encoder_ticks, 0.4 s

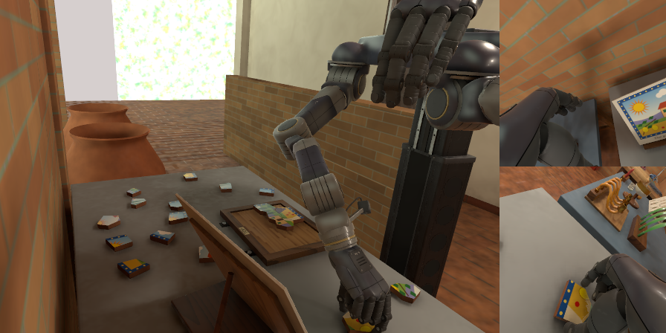R joints -37 64 -70 39 85 -53 -46, 326 329 23, 0 0 -100, -32 95 0, 37, tips 15 10 125, 15 81 125, 7 44 74, -10 40 66, -21 39 59. L joints 81 103 -43 98 82 -109 45, 402 411 443, 0 0 -100, -87 -50 0, 96, tips 15 12 123, 21 -106 124, 4 -106 125, -13 -107 122, -28 -104 102. Torso joints 581. Base. Camera 696 745 475, -30 -90 -32, -95 30 6
1631,2777,1257,2490,3010,1441,1522,37,15,10,125,15,81,125,7,44,74,-10,40,66,-21,39,59,2973,3223,1560,3166,2976,804,2555,96,15,12,123,21,-106,124,4,-106,125,-13,-107,122,-28,-104,102,581,0,0,2048

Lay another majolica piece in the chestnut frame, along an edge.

1627,2773,1260,2482,3010,1446,1515,18,16,22,124,16,67,124,7,44,71,-10,40,63,-21,40,57,2973,3223,1560,3166,2976,804,2555,96,15,12,123,21,-106,124,4,-106,125,-13,-107,122,-28,-104,102,581,0,0,2048
